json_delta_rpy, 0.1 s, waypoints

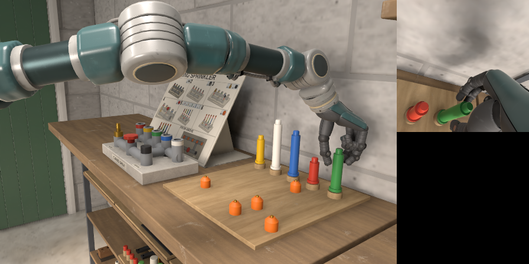R 6 -899 100, 0 0 -100, -9 -100 0, 31, tips 15 24 124, 24 70 125, 6 69 125, -10 40 66, -21 39 59. Base. Camera -563 -398 322, 93 -29 -23, -30 -95 0

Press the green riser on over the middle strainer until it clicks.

{"arm": {"position": {"x": -1.2, "y": -0.4, "z": 0.8}, "rotation": {"roll": -0.2, "pitch": -0.2, "yaw": 0.3}, "grip": 0.20, "thumb": {"thumb_x": 0.0, "thumb_y": 6.0, "thumb_z": 0.0}, "index": {"index_x": 0.0, "index_y": -7.5, "index_z": 0.0}, "middle": {"middle_x": 0.0, "middle_y": -7.5, "middle_z": 0.0}, "ring": {"ring_x": 0.0, "ring_y": 0.0, "ring_z": 0.2}, "little": {"little_x": -0.1, "little_y": 0.0, "little_z": 0.7}}, "base": {"forward": 0.1, "left": 0.0, "turn_left": 0.0}}
